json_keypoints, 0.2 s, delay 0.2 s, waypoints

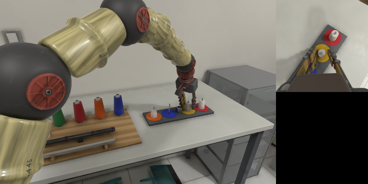R 519 -666 53, 23 -31 -92, -81 -59 -1, 42. Camera -155 -194 506, 87 -25 -43, -29 -96 -2
{"arm": {"points": [491.0, -629.0, 164.1, 543.8, -647.5, 53.5, 493.6, -684.0, 53.0]}}

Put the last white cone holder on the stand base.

{"arm": {"points": [484.5, -606.8, 205.6, 538.1, -623.7, 95.1, 488.3, -660.8, 94.1]}}
